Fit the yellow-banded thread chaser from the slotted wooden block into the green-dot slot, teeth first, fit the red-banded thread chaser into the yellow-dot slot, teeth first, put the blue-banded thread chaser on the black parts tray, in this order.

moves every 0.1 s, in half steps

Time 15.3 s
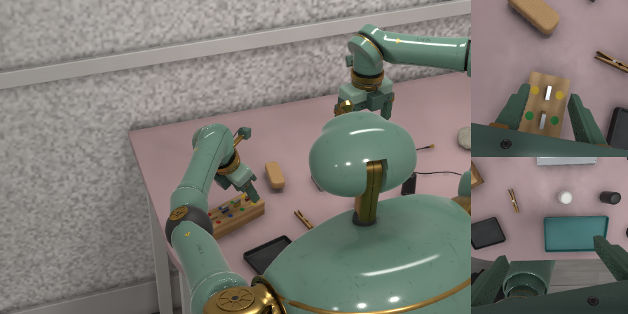C536 R565737597499600500588500548110e631682566 L500786607534590528564500423051e471739520

L438494451
L441508451
L462522467
L483528483
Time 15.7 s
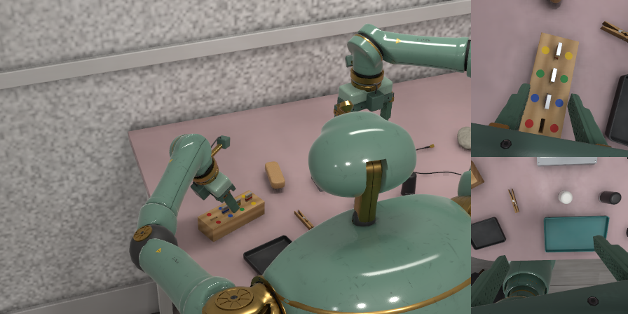C536 R565737597500600500588500548110e631682566 L488787598534589529564500423051e457743512

L498520494
hold
hold
hold
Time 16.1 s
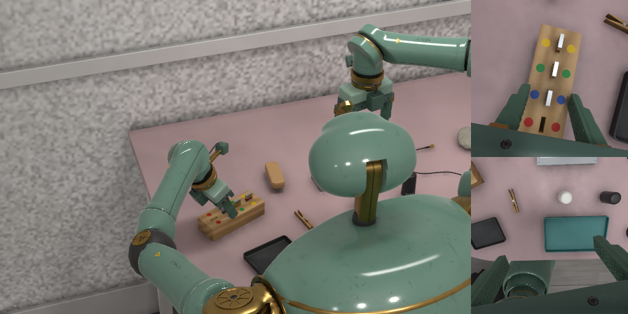C536 R565737597500600500588500548110e631682566 L488790598535589528564500423051e457745511

L500498500500500500460
L500498500500500500460
L500498500500500500460
L501500499500500500482
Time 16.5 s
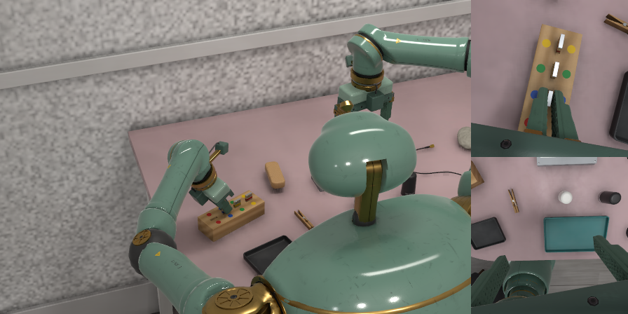C536 R565737597500600500588500548110e631682566 L488789598535590528564499423007e457745511

hold
hold
L499494499
L499486499
L500474500
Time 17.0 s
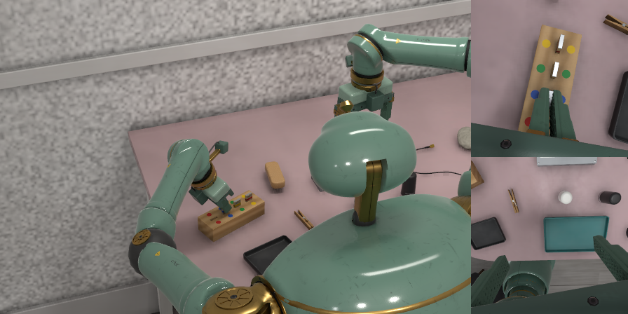C536 R565737597500600500588500548110e631682566 L488788598535590528564499423004e457744511

L501466499
L506456492
L514446482
L533454462e470480484
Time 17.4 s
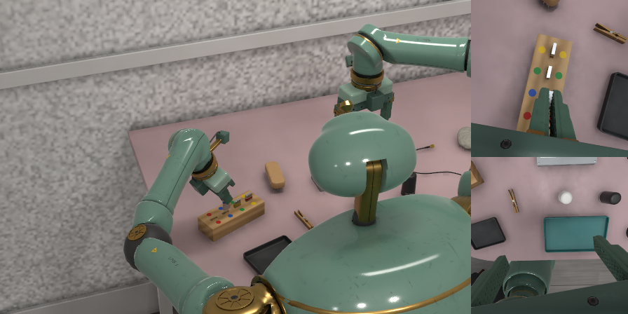C536 R565737597500600500588500548110e631682566 L489780596534589528564500423004e455741511

L556474440
L570492422
L576498417499502499500
L576502417
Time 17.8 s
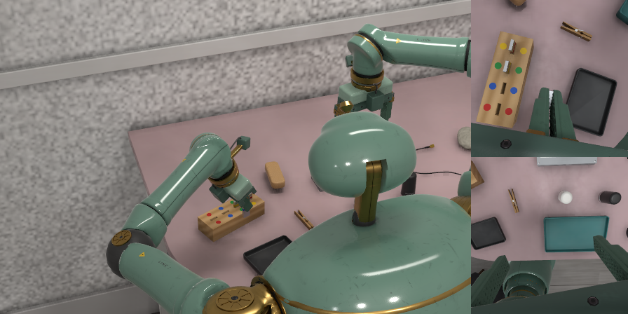C536 R565737597500600500588500548110e631682566 L502776582534589529564501423004e447740505

L574506418
L564522430
L546542449
L527550470
